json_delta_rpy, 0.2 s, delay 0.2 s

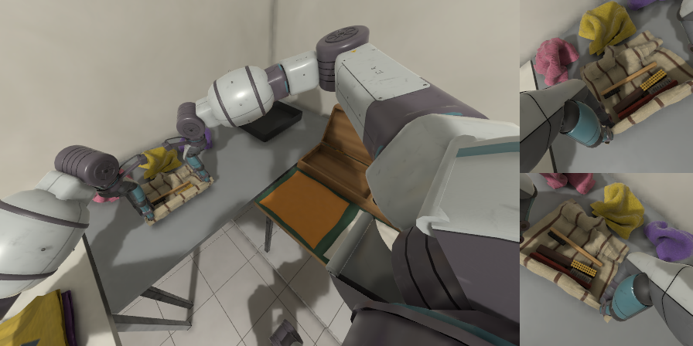R 668 -218 869, -47 1 -89, 89 0 -47, 0, tips 19 47 154, 26 62 154, 6 62 155. L 669 5 866, -46 0 -89, -89 0 46, 0, tips 20 -48 154, 32 -63 155, 5 -61 155. Base. Head -45 48. Camera 187 -56 1405, 47 -47 -74, -71 -71 0

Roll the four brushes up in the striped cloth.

{"right": {"position": {"x": -7.8, "y": 0.1, "z": -3.4}, "rotation": {"roll": 0.0, "pitch": -2.4, "yaw": 0.0}}, "left": {"position": {"x": -7.4, "y": -0.5, "z": -3.4}, "rotation": {"roll": 0.0, "pitch": -2.4, "yaw": 0.0}}}
